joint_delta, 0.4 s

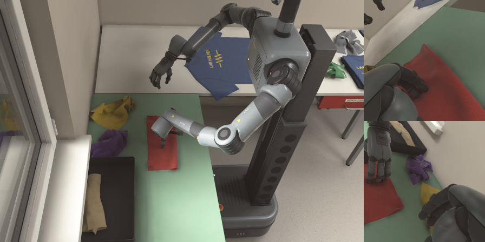R joints 12 69 -39 123 48 -44 18, 498 -215 935, 0 1 -100, 82 58 1, 40, tips 17 18 123, 26 75 125, 6 75 125, -15 75 121. L joints 44 39 -72 85 88 -42 -52, 507 41 796, 1 0 -100, 0 100 0, 70, tips 17 -3 124, 27 -90 125, 6 -90 124, -16 -90 121. Torso joints 760. Base. Camera 612 1204 2133, -11 -69 -72, -99 8 8

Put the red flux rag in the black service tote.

R502499499498502499499499t500499500i500500500m500501500r500500500 L500496498494498500500492t500496500i500504500m500505500r500505500 B500500500
